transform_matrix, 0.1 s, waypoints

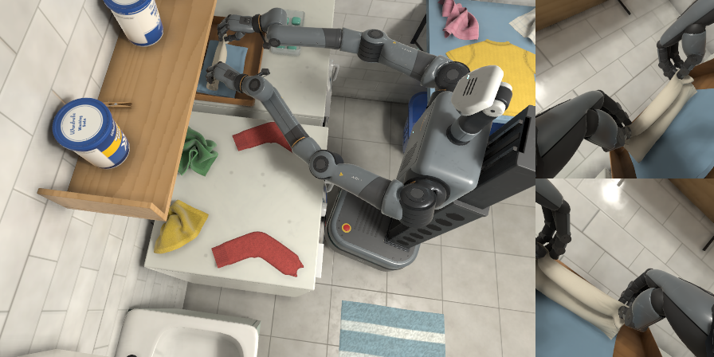R 899 -216 938, 56 17 -81, 78 23 58, 0, tips 18 45 120, 25 61 125, 6 61 125, -13 53 121. L 855 -47 933, 57 -6 -82, -81 11 -57, 0, tips 18 -46 120, 25 -62 125, 6 -61 125, -13 -54 121. Base. Camera 362 627 2095, 13 -31 -94, -92 -39 0
right matrix: -0.287 0.778 0.559 0.899 0.958 0.232 0.170 -0.216 0.003 0.584 -0.812 0.938; gripper: 0.000; thumb: 0.018 0.045 0.120; index: 0.025 0.061 0.125; middle: 0.006 0.061 0.125; ring: -0.013 0.053 0.121
left matrix: -0.126 -0.812 0.570 0.855 -0.992 0.108 -0.065 -0.047 -0.009 -0.574 -0.819 0.933; gripper: 0.000; thumb: 0.018 -0.046 0.120; index: 0.025 -0.062 0.125; middle: 0.006 -0.061 0.125; ring: -0.013 -0.054 0.121
base: 0.000 0.000 0.000

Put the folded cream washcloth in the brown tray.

right matrix: -0.285 0.784 0.551 0.891 0.958 0.232 0.166 -0.219 0.003 0.575 -0.818 0.927; thumb: 0.020 0.064 0.110; index: 0.024 0.043 0.118; middle: 0.006 0.050 0.121; ring: -0.013 0.054 0.121
left matrix: -0.119 -0.816 0.565 0.847 -0.993 0.102 -0.062 -0.048 -0.007 -0.569 -0.823 0.921; thumb: 0.021 -0.066 0.111; index: 0.023 -0.042 0.117; middle: 0.006 -0.050 0.120; ring: -0.013 -0.055 0.121
base: 0.000 0.000 -0.001
